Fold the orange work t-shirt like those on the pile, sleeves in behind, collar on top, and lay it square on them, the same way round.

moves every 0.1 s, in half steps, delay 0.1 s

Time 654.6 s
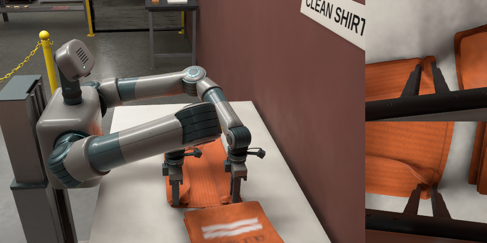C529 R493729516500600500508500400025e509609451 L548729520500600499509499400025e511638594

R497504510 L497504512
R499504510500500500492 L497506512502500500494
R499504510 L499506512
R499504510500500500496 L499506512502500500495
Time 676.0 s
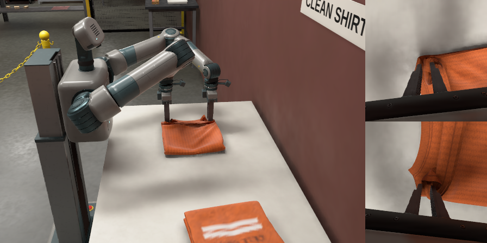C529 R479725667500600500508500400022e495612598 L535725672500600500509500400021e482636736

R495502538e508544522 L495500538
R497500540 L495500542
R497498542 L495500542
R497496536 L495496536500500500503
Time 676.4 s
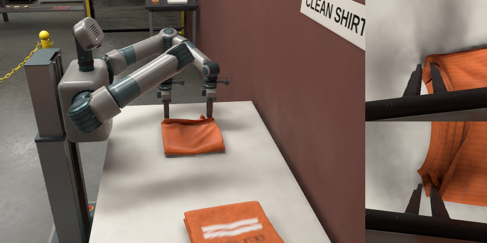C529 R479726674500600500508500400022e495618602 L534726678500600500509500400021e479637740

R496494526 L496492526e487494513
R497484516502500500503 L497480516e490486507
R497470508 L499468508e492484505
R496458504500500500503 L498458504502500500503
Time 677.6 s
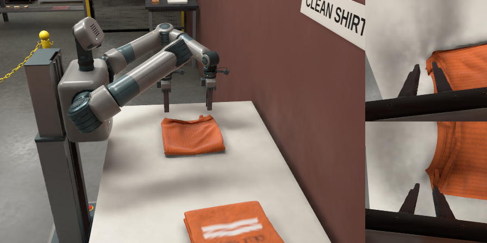C529 R479713677500600500508500400036e494612600 L534713682500600500508500400033e476630741

R502474470 L500474472
R502478470500500500504 L500476470
R500480468 L500478470
R500484474 L500482474
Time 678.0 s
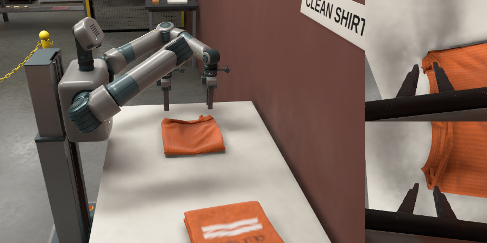C529 R479709673500600500508500400040e494609596 L535709678500600500509500400038e477628739

R499488482
hold
hold
R498498498
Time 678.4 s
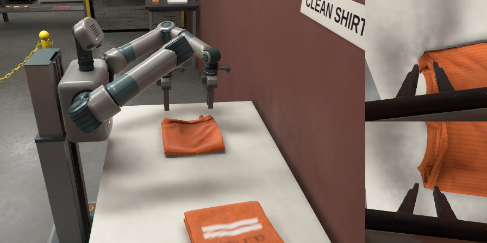C529 R479707670500600500508500400040e495607593 L535707675500600500508500400038e478627737

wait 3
L498498496
hold
hold
B500497500
B500487500
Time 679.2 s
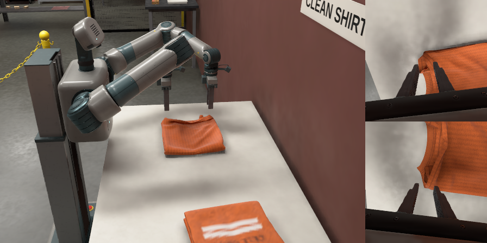C529 R479707670500600500508500400040e495607593 L535708674500600500508500400038e479627737

B501473500
B502459500
B502448500
L500496494 B502441500
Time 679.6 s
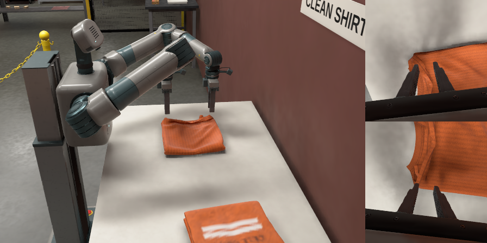C529 R481707658500600500508500400040e496607583 L536708662500600499508499400038e480627727

B502437500
B502437500
B502441500
B502448500
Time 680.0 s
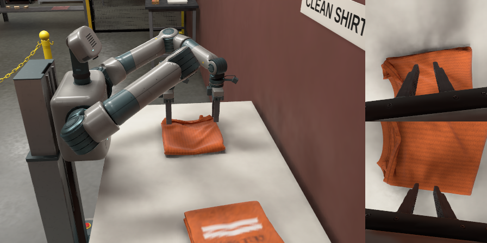C529 R484707631500600500508500400040e499607558 L539707636500600500508500400038e483627701

B502458500
B501470500
B501485500
hold
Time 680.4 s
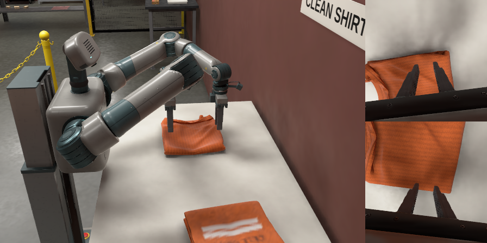C529 R486707615500600501508501400040e501607540 L541707619500600500509500400038e485627683

hold
hold
hold
hold
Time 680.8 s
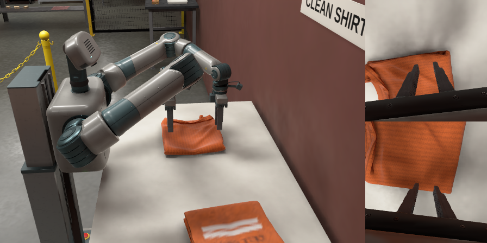C529 R485708616500600500508500400040e501607539 L541708621500600500509500400038e485627683

R499498488504500500503 L497498488504500500504
R501500482508500499504 L497498484508500499506
R502500474510500501500 L496498478510500501500
R502498466512500501503 L496498472514500501500
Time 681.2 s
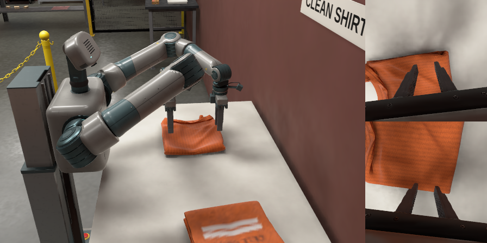C529 R486708614500600503508503400044e502606535 L541707618500600503508503400044e487626680

R501498462514500501500 L496498468514500501500
R501500462516500501503 L498500466516500501505
R503500462518500501500 L498500466516500501500
R503500460518500503503 L495500464518500501504
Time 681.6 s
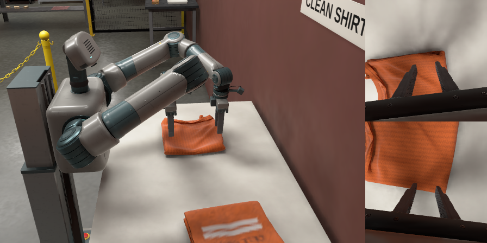C529 R487708608500599511508511401050e505605526 L541708614499599511508511401049e491624673

R503500458518500503500 L495500462520500501500
R503502458520500503504 L495500462522500500503
R503502458520500501500 L495502464522500500500
R503504458522500502504 L497502464522500500504
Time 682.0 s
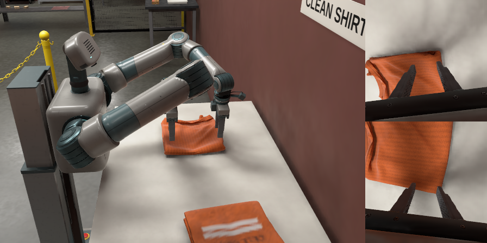C529 R488708602498597522508522403057e509605513 L541708608498598522509522403056e497622662

R503504460522500502500 L498502466522502502500
R503504462524500502504 L498502466524500502504
R504504466524500502500 L496504468524500502500
R502504468524500502504 L496506470526500500504
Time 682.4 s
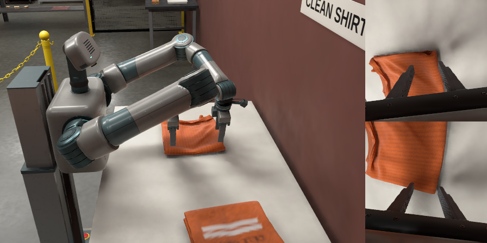C529 R488709596497594535508535407065e511607500 L540709603497594534508534406064e501621650

R500506472524500502500 L496506474526500500500
R498506476526500502500e511534425 L496506478526502502500
R497506480526500502500e511540427 L499506482526500502500
R497506484526500502500 L497506484526500502500
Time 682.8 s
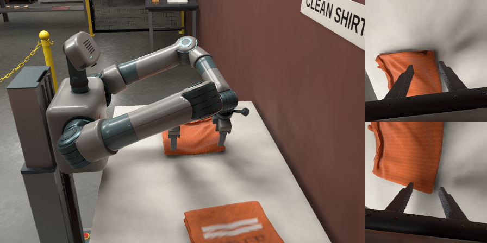C529 R489710592496589546507546411069e513611491 L540710599496589546507546411068e504621641

R497510486524500502500 L497508486524500500500
R499512488524500502500 L497512488524500500500
R499516490524500500500 L499516490524500502500
R499518492524500500500e512584435 L499518492524500502500
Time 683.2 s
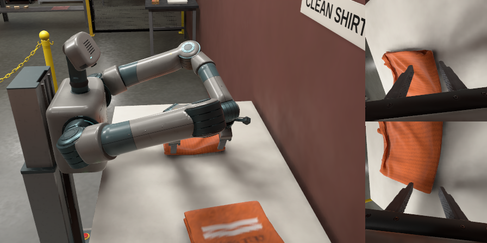C529 R489712590495582557506558419069e515619480 L540712597495582557507558419068e507623629

R498520494524500502500e509590433 L500520494524500502500
R498520496524500502500e506592435 L498520496524502500500
R498520498524500502500e502592440 L498520498524502500500
R498522500522500500500 L498520500522500500500
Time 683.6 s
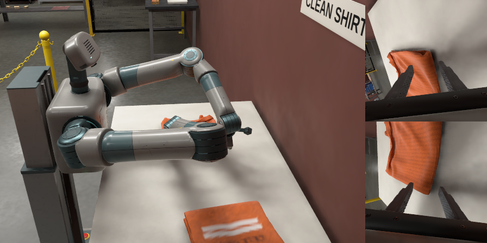C529 R489715589494573568506568427069e517633469 L540715596494573568506568427068e509627619

R497524510516500501500 L497522510516500501500
R495526518 L497524520
R497518520 L497516520
R497510514502500500500 L497510514502500500500
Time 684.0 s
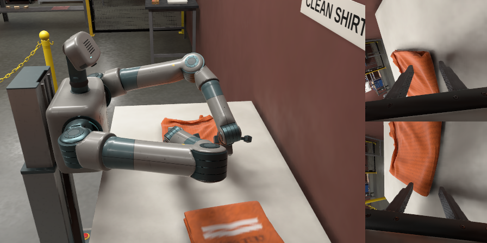C529 R489719590494567574506574433069e517646464 L540719597494567574505574433068e510631613

hold
hold
L498498500
hold
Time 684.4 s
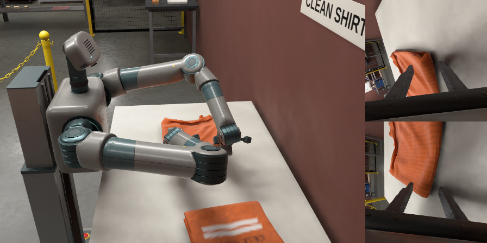C529 R489720591494567574506575434069e517649464 L540720598494566575505575434068e510632614

hold
R496498502
R496500504 L498498504
L496498506
R496500504
hold
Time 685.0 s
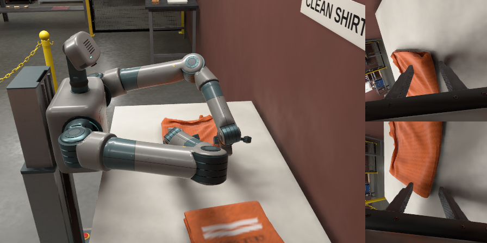C529 R489720591494567574506575434069e518650465 L540720599494566575505575434068e510632614

L498498502
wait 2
R498500504 L498500504
R497500508 L497500508
R497502512 L497502512
R497502516 L497502514498500500500
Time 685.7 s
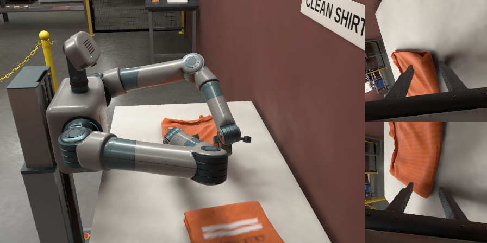C529 R489720592494567574506575434069e518650465 L540720600494566575505575434068e510632615

R497502516 L497502514
R497502516500502500500e505500518 L497502514
R497502516e505502516 L497502514
R497502516 L497500516e499498508
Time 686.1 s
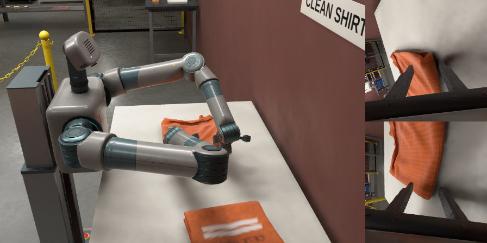C529 R488721594494567574505575434069e519651468 L540721602494567574505574433068e510632617

R497500516 L497500516
R495498516 L497498516
R495498516 L497498516
R495498516 L497498516
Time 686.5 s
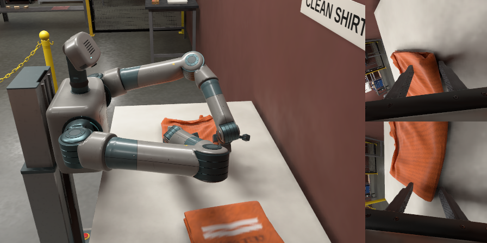C529 R488721597494567574505575433069e519652471 L540721604494567574505574433068e510631619

R497498516 L497498516
R497498516 L497498516
R497500516 L497498516
R497500516 L497498516
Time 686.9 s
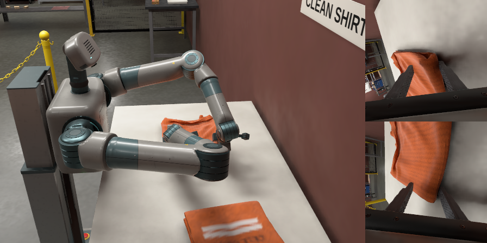C529 R488721599494567574505575434069e520653474 L540721607494567574505574433068e510630621

R497500516 L497498516
R497498514 L497498514
R497498510 L497498512
R496498506
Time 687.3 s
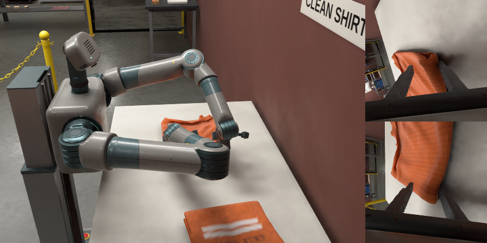C529 R488721601494567574505575433069e520654475 L540721609494567574505574433068e510630623

hold
hold
hold
R498502500500500498491 L498502498500500498492
